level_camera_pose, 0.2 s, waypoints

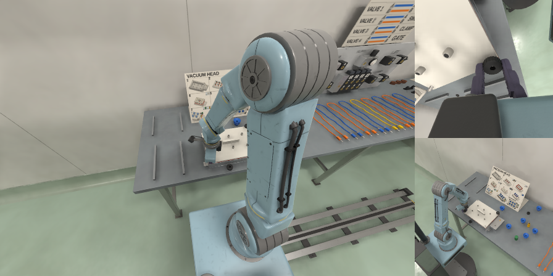R 17 545 372, 0 100 0, -9 0 -100, 29. Base. Camera 625, 0 75 66, 100 0 0
R504636343500600500491500400029 B500500500

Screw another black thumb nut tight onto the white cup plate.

R506637342500600500448500415019
